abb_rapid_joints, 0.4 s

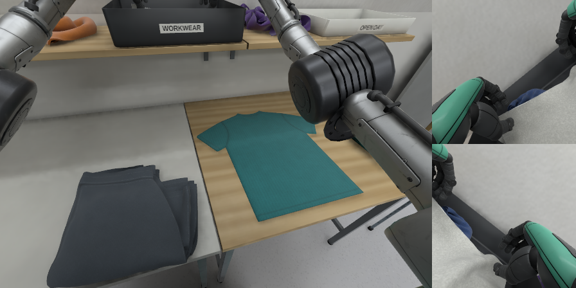R joints 100 4 -24 26 39 -39 -11, 844 -131 1209, 61 17 -77, 75 20 63, 26, tips 15 26 125, 21 67 125, 4 67 125, -13 68 121, -28 70 110. L joints 104 -2 -44 26 29 -40 18, 835 57 1215, 62 -8 -78, -77 12 -62, 22, tips 15 -28 124, 21 -65 125, 4 -65 125, -12 -65 121, -28 -67 109. Torso joints 227. Base. Head -12 36. Camera 149 -18 1281, 70 -17 -70, -20 -98 3
T_ROB_R: MoveAbsJ [99.9,3.6,-23.7,25.7,38.6,-39.4,-11.2], vmax, fine, tool0;
T_ROB_R: g_MoveTo 26.2;
T_ROB_R: Set_thumb [14.9,25.9,124.6];
T_ROB_R: Set_index [21.2,66.9,125.3];
T_ROB_R: Set_middle [3.9,67.3,125.5];
T_ROB_R: Set_ring [-12.7,67.8,121.4];
T_ROB_R: Set_little [-27.9,69.9,109.6];
T_ROB_L: MoveAbsJ [103.6,-1.9,-44.2,25.6,29.4,-39.6,18.2], vmax, fine, tool0;
T_ROB_L: g_MoveTo 22.5;
T_ROB_L: Set_thumb [14.8,-27.7,124.1];
T_ROB_L: Set_index [20.9,-64.9,124.8];
T_ROB_L: Set_middle [4.0,-65.5,125.0];
T_ROB_L: Set_ring [-12.3,-65.4,121.4];
T_ROB_L: Set_little [-28.0,-67.2,109.4];
Set_torso [227.1];
Set_base [0.0,0.0,0.0];
Set_head [-11.9,36.0];

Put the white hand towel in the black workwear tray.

T_ROB_R: MoveAbsJ [102.9,3.0,-22.9,23.1,39.4,-39.0,-12.5], vmax, fine, tool0;
T_ROB_R: g_MoveTo 35.7;
T_ROB_R: Set_thumb [15.0,21.5,124.6];
T_ROB_R: Set_index [21.2,72.6,125.3];
T_ROB_R: Set_middle [3.9,72.1,125.5];
T_ROB_R: Set_ring [-12.7,72.6,121.4];
T_ROB_R: Set_little [-27.9,74.6,109.6];
T_ROB_L: MoveAbsJ [105.2,-2.2,-43.6,25.1,29.3,-39.6,18.0], vmax, fine, tool0;
T_ROB_L: g_MoveTo 35.8;
T_ROB_L: Set_thumb [14.9,-21.7,124.1];
T_ROB_L: Set_index [20.9,-72.3,125.0];
T_ROB_L: Set_middle [4.0,-72.7,125.2];
T_ROB_L: Set_ring [-12.3,-72.8,121.4];
T_ROB_L: Set_little [-27.0,-74.6,109.4];
Set_base [0.0,-0.1,0.0];
Set_head [-11.8,36.0];
